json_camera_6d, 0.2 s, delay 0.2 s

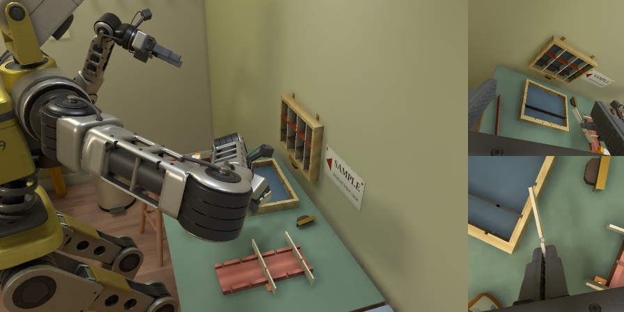R 45 124 931, 26 66 71, 76 32 -57, 2. L -163 -273 1090, 90 41 14, 10 12 -99, 110. Base. Camera 666, -3 -85 -52
{"right": {"position": [0.045, 0.124, 0.931], "rotation": [0.600, -0.683, 0.416, 0.758, 0.319, -0.569], "gripper": 0.002}, "left": {"position": [-0.163, -0.273, 1.090], "rotation": [0.425, -0.903, -0.063, 0.103, 0.117, -0.988], "gripper": 0.110}, "base": [0.000, 0.000, 0.000]}

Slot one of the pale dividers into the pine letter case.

{"right": {"position": [0.063, 0.103, 0.975], "rotation": [0.784, -0.576, 0.231, 0.530, 0.429, -0.732], "gripper": 0.000}, "left": {"position": [-0.163, -0.273, 1.090], "rotation": [0.424, -0.903, -0.063, 0.102, 0.117, -0.988], "gripper": 0.110}, "base": [0.000, 0.000, 0.000]}
